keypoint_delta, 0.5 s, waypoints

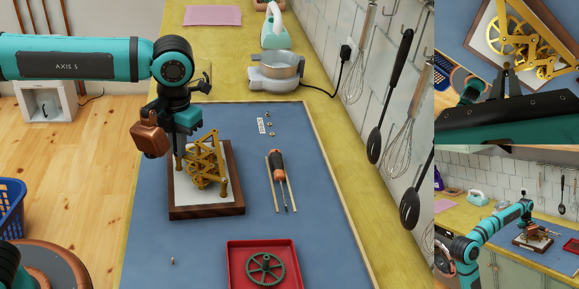R -86 589 754, 0 100 0, 84 0 -55, 9. Camera 694, 0 61 80, 100 -1 0

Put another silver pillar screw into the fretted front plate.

R501500499509500527489500475
